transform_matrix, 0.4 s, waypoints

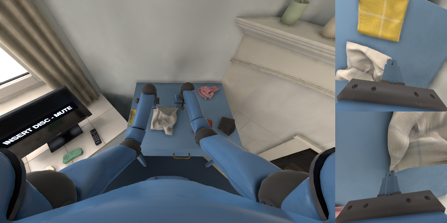R 655 -80 235, 14 18 -97, -7 98 17, 2. L 619 99 272, 21 0 -98, 98 0 21, 2. Base. Head 0 56. Camera 101 0 987, 56 0 -83, 0 -100 0
right matrix: -0.988 -0.070 0.138 0.655 -0.044 0.982 0.183 -0.080 -0.149 0.175 -0.973 0.235; gripper: 0.002
left matrix: -0.001 0.978 0.209 0.619 1.000 0.001 -0.001 0.099 -0.001 0.209 -0.978 0.272; gripper: 0.002
base: 0.000 0.000 0.000
head: 0.000 0.981

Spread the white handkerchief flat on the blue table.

right matrix: -0.943 -0.248 0.222 0.627 -0.165 0.927 0.337 -0.097 -0.290 0.282 -0.915 0.290; gripper: 0.000
left matrix: -0.001 0.945 0.328 0.602 1.000 0.001 -0.001 0.102 -0.001 0.328 -0.945 0.310; gripper: 0.000
